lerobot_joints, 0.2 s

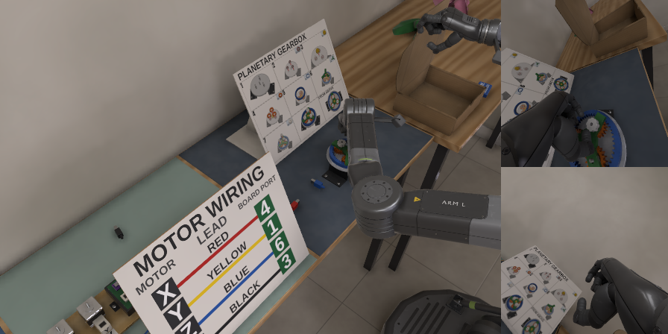R joints 78 68 -68 131 19 -47 65, 516 -192 345, 72 16 -67, 62 28 73, 20, tips 17 23 107, 17 71 108, 7 44 74, -10 41 66, -21 39 59. L joints 74 22 -80 77 78 -53 -7, 551 -3 76, -1 0 -100, -51 86 0, 15, tips 15 -25 107, 17 -67 108, 7 -43 74, -10 -40 66, -21 -39 59. Torso joints 296. Base. Camera 133 899 958, 47 -51 -72, -74 -67 0
{"right_j1.pos": 77.7, "right_j2.pos": 68.3, "right_j3.pos": -67.8, "right_j4.pos": 131.2, "right_j5.pos": 18.9, "right_j6.pos": -47.2, "right_j7.pos": 65.0, "right_grip.pos": 20, "right_thumb_x.pos": 16.5, "right_thumb_y.pos": 22.6, "right_thumb_z.pos": 106.6, "right_index_x.pos": 17.0, "right_index_y.pos": 70.6, "right_index_z.pos": 107.5, "right_middle_x.pos": 6.5, "right_middle_y.pos": 43.9, "right_middle_z.pos": 74.3, "right_ring_x.pos": -9.8, "right_ring_y.pos": 40.7, "right_ring_z.pos": 66.2, "right_little_x.pos": -21.2, "right_little_y.pos": 38.6, "right_little_z.pos": 59.2, "left_j1.pos": 74.2, "left_j2.pos": 21.9, "left_j3.pos": -80.1, "left_j4.pos": 77.1, "left_j5.pos": 77.6, "left_j6.pos": -52.6, "left_j7.pos": -7.0, "left_grip.pos": 15, "left_thumb_x.pos": 15.3, "left_thumb_y.pos": -25.3, "left_thumb_z.pos": 107.3, "left_index_x.pos": 17.2, "left_index_y.pos": -66.8, "left_index_z.pos": 107.9, "left_middle_x.pos": 6.5, "left_middle_y.pos": -43.4, "left_middle_z.pos": 74.0, "left_ring_x.pos": -9.8, "left_ring_y.pos": -40.1, "left_ring_z.pos": 66.0, "left_little_x.pos": -21.4, "left_little_y.pos": -39.3, "left_little_z.pos": 59.1, "t1.pos": 295.6, "forward.pos": 0.0, "left.pos": 0.0, "turn_left.pos": 0.0}

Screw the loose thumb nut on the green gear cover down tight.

{"right_j1.pos": 77.8, "right_j2.pos": 68.3, "right_j3.pos": -67.8, "right_j4.pos": 131.3, "right_j5.pos": 18.9, "right_j6.pos": -47.4, "right_j7.pos": 65.0, "right_grip.pos": 21, "right_thumb_x.pos": 16.5, "right_thumb_y.pos": 22.4, "right_thumb_z.pos": 106.6, "right_index_x.pos": 17.0, "right_index_y.pos": 70.7, "right_index_z.pos": 107.5, "right_middle_x.pos": 6.5, "right_middle_y.pos": 43.6, "right_middle_z.pos": 74.0, "right_ring_x.pos": -9.8, "right_ring_y.pos": 40.7, "right_ring_z.pos": 66.4, "right_little_x.pos": -20.5, "right_little_y.pos": 38.7, "right_little_z.pos": 58.4, "left_j1.pos": 73.6, "left_j2.pos": 24.9, "left_j3.pos": -79.8, "left_j4.pos": 80.7, "left_j5.pos": 77.3, "left_j6.pos": -52.6, "left_j7.pos": -6.5, "left_grip.pos": 12, "left_thumb_x.pos": 14.2, "left_thumb_y.pos": -28.2, "left_thumb_z.pos": 105.1, "left_index_x.pos": 17.0, "left_index_y.pos": -66.5, "left_index_z.pos": 107.9, "left_middle_x.pos": 6.5, "left_middle_y.pos": -43.4, "left_middle_z.pos": 74.1, "left_ring_x.pos": -9.9, "left_ring_y.pos": -40.1, "left_ring_z.pos": 66.2, "left_little_x.pos": -21.3, "left_little_y.pos": -39.1, "left_little_z.pos": 58.8, "t1.pos": 295.6, "forward.pos": 0.3, "left.pos": -0.2, "turn_left.pos": -0.1}
